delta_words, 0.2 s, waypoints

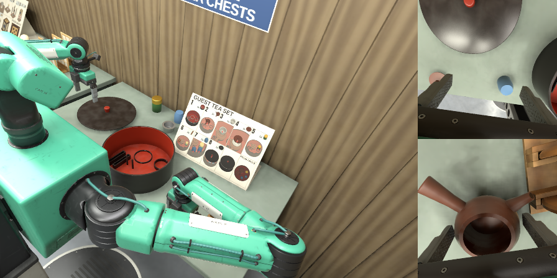R 26 891 560, 0 100 0, 78 0 -62, 110. L -446 699 1010, 0 100 0, 82 0 -58, 110. Base. Camera 929, 10 66 75, 99 -15 0

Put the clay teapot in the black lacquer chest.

R right 0 close 24 L right 0 tipaway 0 B500500500
